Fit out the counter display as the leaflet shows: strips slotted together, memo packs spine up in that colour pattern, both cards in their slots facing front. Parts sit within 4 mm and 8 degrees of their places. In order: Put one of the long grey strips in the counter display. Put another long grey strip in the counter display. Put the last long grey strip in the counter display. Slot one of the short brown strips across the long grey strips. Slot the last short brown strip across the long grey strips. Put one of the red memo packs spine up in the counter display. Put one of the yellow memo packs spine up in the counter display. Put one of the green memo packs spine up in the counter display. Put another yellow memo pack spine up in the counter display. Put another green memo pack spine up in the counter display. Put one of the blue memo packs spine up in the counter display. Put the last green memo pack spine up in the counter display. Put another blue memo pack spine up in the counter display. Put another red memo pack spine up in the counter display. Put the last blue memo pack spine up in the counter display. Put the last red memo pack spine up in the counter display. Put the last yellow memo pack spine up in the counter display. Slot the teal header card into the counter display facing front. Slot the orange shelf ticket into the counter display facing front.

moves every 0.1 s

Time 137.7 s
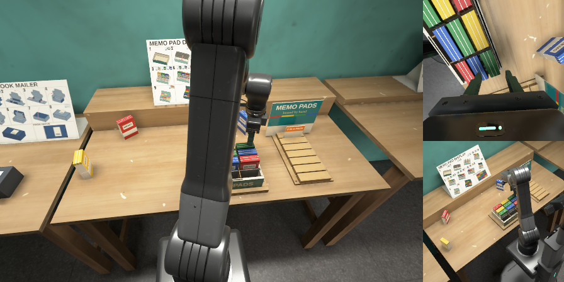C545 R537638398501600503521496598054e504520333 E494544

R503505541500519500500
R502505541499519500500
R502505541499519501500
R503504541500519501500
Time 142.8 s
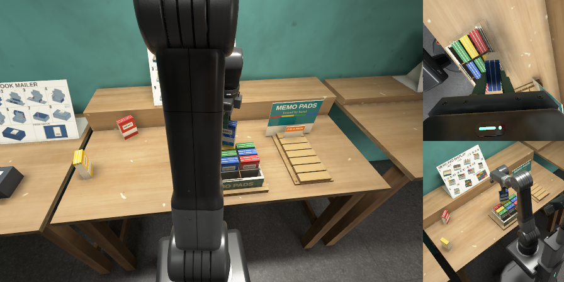C545 R511619392501600503524497597030e494513315 E494544

R475498450501483500500
R476499450500483500500
R477500453500484500500
R478500457500485500500
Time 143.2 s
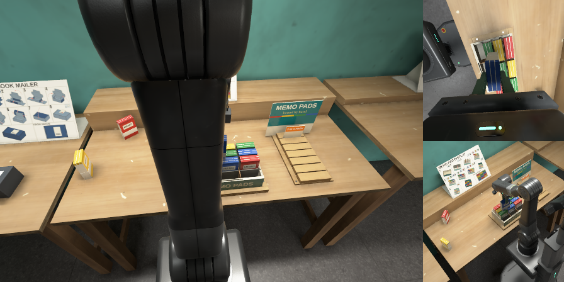C545 R501619372501600505500495600030e493509295 E494544

R482500464500488501500
R486501472500490501500
R492501484
R497500494500498500500
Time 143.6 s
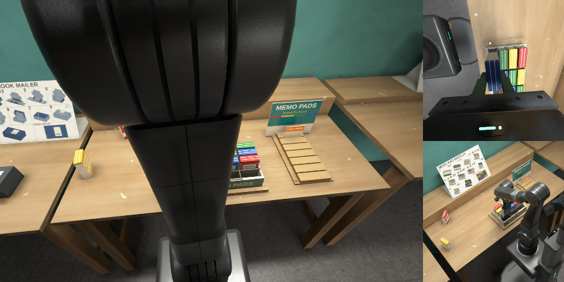C545 R497619362499600505488495599030e495509283 E494544

hold
hold
hold
R500512500
R500524500
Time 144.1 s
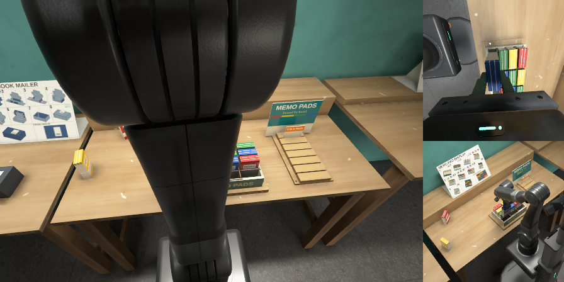C545 R496621362499600505488495599030e495509284 E494544

R499527501
R499523501
R500519500
R500516499
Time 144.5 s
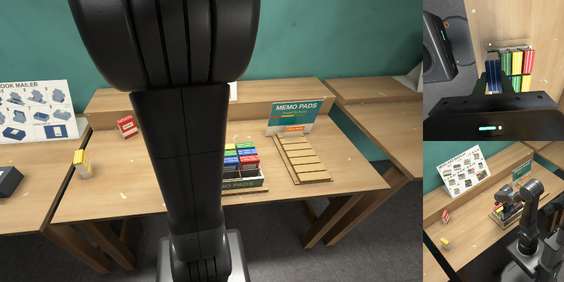C545 R496632362499600505488495599030e493509293 E494544

R500516499
R500519500
R500521501
R500522501
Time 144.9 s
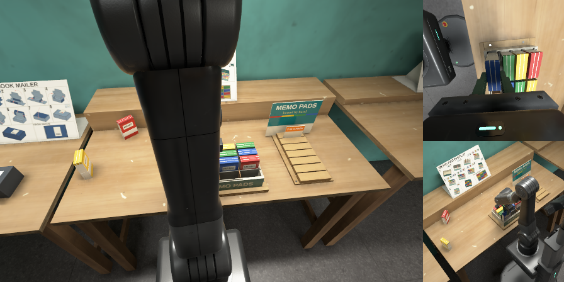C545 R496640362499600505488495599030e491510301 E494544

R500521500
R500519499
R500511500
hold
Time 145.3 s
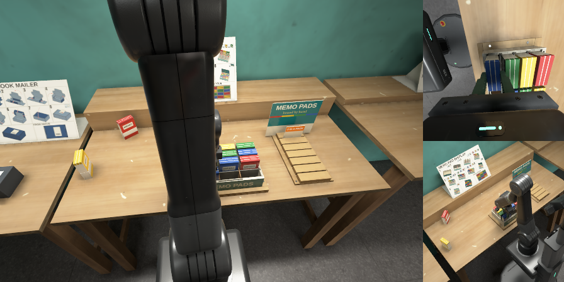C545 R496648362499600505488495599030e489511310 E494544

hold
hold
R500500499500500500510
hold
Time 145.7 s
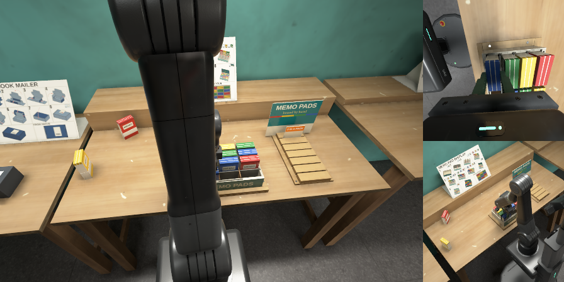C545 R496648362499600505488495599030e489511311 E494544

R500497499
R500485500
R499474501
R491471507500498500492
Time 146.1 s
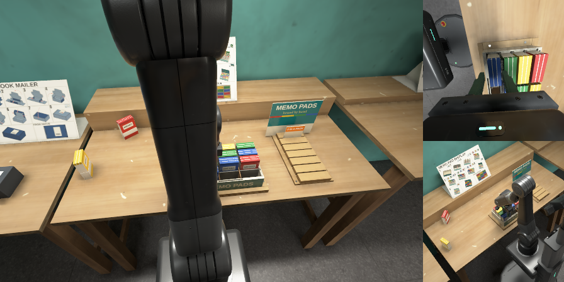C545 R496643363499600505488495599040e491510304 E494544

R480475515500496500514
R469486524500495500500
R462497530499493500500
R458503534499492500500
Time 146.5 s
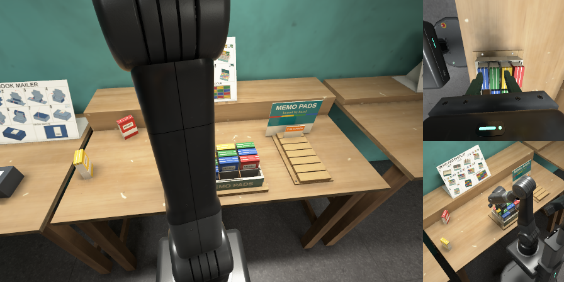C545 R484636372499600505480495598054e488511306 E494544

R457503534499492500500
R457503534500493500500
R457503534500493501500
R457503534500492501500
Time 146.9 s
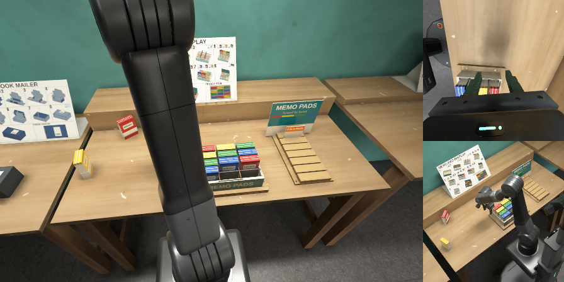C545 R465637386499600503469497595054e479515319 E494544

R457502534500492500500
R457502533500492500500
R457503533500492501500
R457503534500493501500
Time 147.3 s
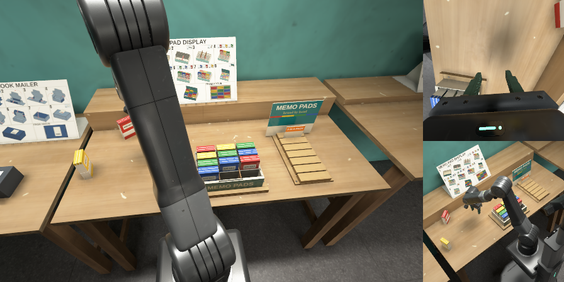C545 R447639401499600503458497591054e469521331 E494544

R457502533499493500500
R458502533499492500500
R458502533500492500500
R458502533500492500500
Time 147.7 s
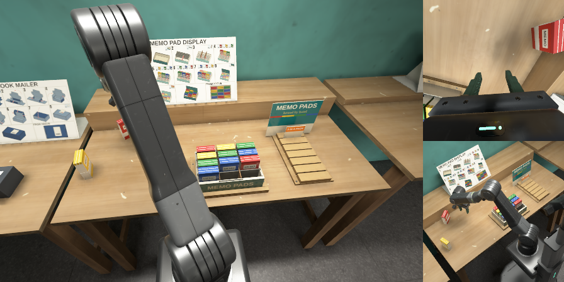C545 R428640415500600501448499585054e457531342 E494544

R458502533500492500500
R458502533500493501500
R458502533500493501500
R459502533500493500500
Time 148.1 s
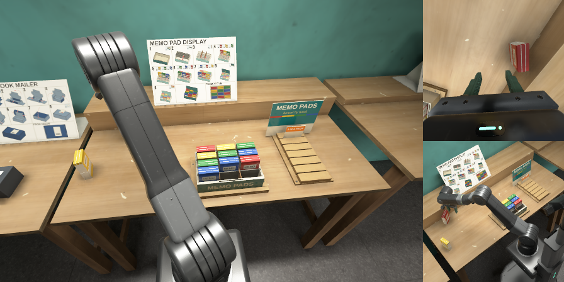C545 R409641430500600500439500579054e446545353 E494544

R462502531500493500500
R470503523501494500500
R481504515501496501500
R492502507
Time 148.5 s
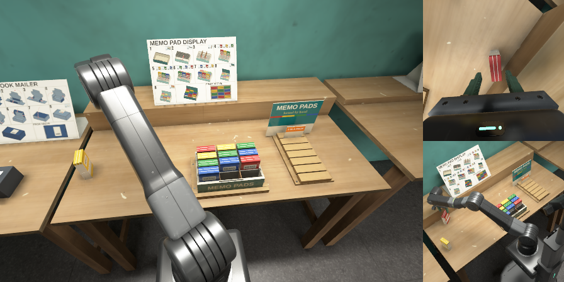C545 R396643440501600500432500573054e438561360 E494544

R499500502
hold
R501499499500500500500
hold
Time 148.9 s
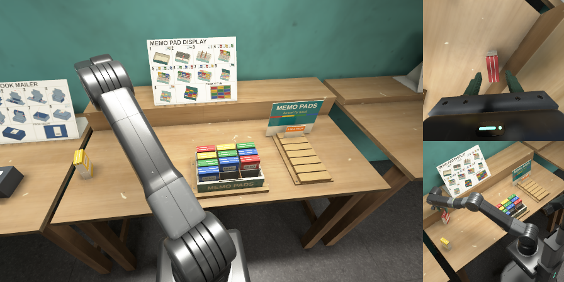C545 R395643441500600500432500573054e437562361 E494544

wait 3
R502498499
hold
hold
R502499499
hold
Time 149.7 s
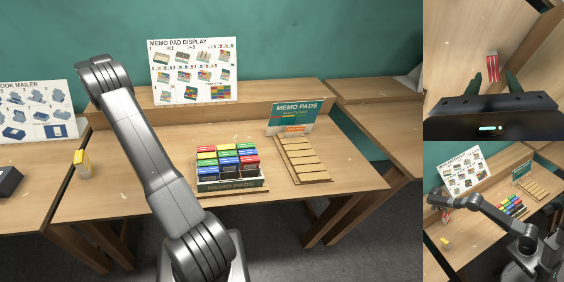C545 R395643441500600500432500573054e437562361 E494544

hold
R501508499
R500517498
R500521498
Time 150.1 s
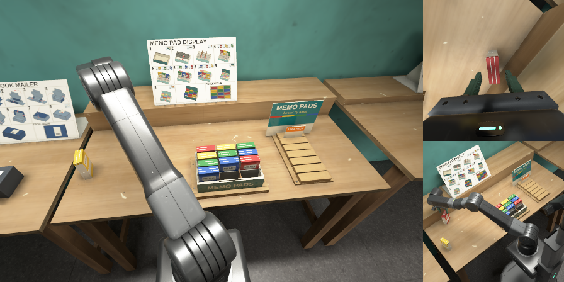C545 R395647441500600500432500573054e437563361 E494544

R500517499
R501510499
hold
hold
